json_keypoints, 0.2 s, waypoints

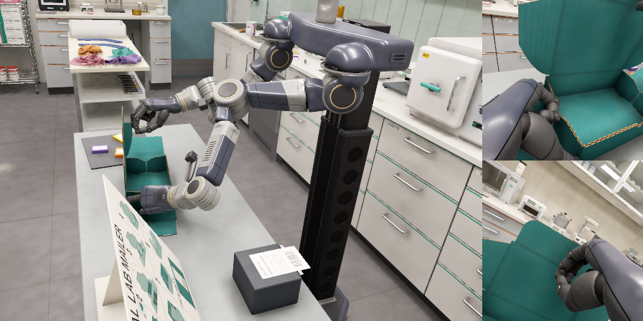R 578 -16 1054, 55 8 -83, 83 -10 55, 0, tips 18 50 116, 22 59 122, 6 58 120, -10 40 63, -21 39 57. L 560 88 890, -9 -75 -65, -98 19 -8, 85, tips 15 12 122, 21 -42 64, -3 -134 118, -10 -38 59, -24 -74 109. Base. Camera 692 1060 1519, -33 -83 -46, -94 34 7
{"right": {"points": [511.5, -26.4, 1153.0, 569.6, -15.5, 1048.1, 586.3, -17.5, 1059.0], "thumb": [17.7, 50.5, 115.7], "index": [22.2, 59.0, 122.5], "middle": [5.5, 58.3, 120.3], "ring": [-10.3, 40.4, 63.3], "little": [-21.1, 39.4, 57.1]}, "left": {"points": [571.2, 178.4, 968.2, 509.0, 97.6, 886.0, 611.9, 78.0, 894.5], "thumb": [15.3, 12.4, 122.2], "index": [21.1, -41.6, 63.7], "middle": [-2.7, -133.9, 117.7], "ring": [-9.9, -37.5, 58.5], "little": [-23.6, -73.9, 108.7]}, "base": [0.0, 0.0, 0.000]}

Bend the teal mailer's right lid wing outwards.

{"right": {"points": [510.7, -51.7, 1171.1, 541.3, -35.4, 1053.3, 587.2, -45.7, 1075.2], "thumb": [15.2, 23.4, 124.6], "index": [23.8, 70.2, 125.3], "middle": [5.8, 70.8, 125.3], "ring": [-10.2, 40.5, 65.8], "little": [-21.3, 39.2, 59.2]}, "left": {"points": [572.1, 178.3, 962.5, 515.2, 96.6, 881.7, 603.9, 79.1, 887.6], "thumb": [13.2, 8.9, 122.8], "index": [21.2, -41.7, 63.7], "middle": [-0.8, -124.1, 123.4], "ring": [-10.0, -38.1, 59.4], "little": [-34.5, -77.7, 109.2]}, "base": [0.0, 0.1, 0.000]}
